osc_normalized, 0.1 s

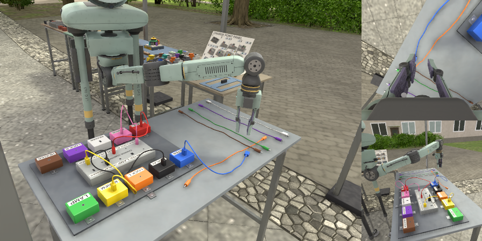R 775 392 146, 3 -2 -100, -58 -82 0, 29. Base. Camera 1500 -171 628, -82 34 -46, 37 93 3

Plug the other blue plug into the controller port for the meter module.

[-0.008, 0.059, -0.128, 0.011, 0.007, -0.085, 0.52, 0.000, 0.000, 0.000]
